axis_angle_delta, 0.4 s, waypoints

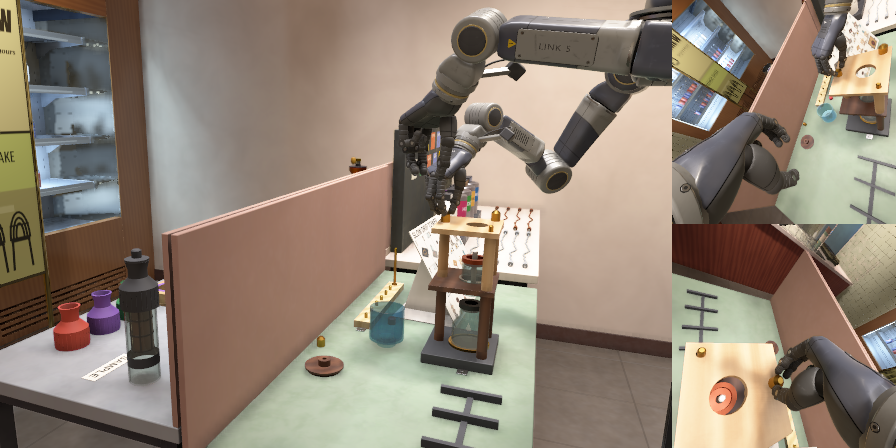R 455 59 346, 0 0 -100, 62 79 0, 16, tips 15 30 125, 24 60 126, 6 62 126, -10 40 64, -21 40 57. L 441 353 464, 4 2 -100, -73 68 -2, 43, tips 15 -18 124, 24 -76 125, 6 -76 125, -10 -40 66, -21 -39 59. Base. Camera 263 1254 559, 35 -91 -21, -93 -36 1

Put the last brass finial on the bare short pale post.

right position: -0.3 -2.8 4.5; rotation: -0.08 -0.03 -1.00 1.0; gripper: 3.5; thumb: 0.0 -0.9 0.0; index: 0.0 1.2 0.0; middle: 0.0 1.0 0.0; ring: 0.0 0.0 0.2; little: 0.0 0.0 0.2
left position: 7.1 -5.1 -3.0; rotation: 0.28 -0.56 -0.78 13.5; gripper: 4.4; thumb: 0.0 0.1 0.0; index: 0.0 0.0 0.0; middle: 0.0 0.0 0.0; ring: 0.0 0.0 0.0; little: -0.1 0.0 0.0
base: 0.0 0.0 0.0
